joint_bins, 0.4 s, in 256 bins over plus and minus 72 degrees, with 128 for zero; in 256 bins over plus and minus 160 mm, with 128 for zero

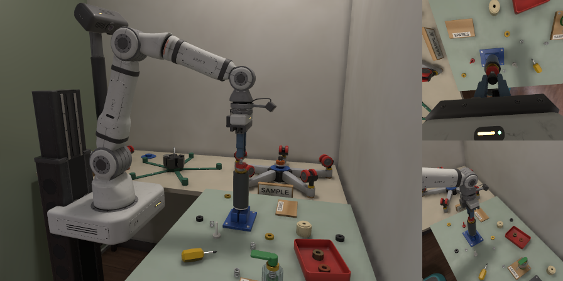R joints -4 10 102 0 68 3, 522 28 235, -1 -1 -100, 1 -100 1, 21. Torso joints 409. Camera 704 -822 465, -30 93 -22, 95 31 -1

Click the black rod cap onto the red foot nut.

128 128 128 128 127 128 1 128
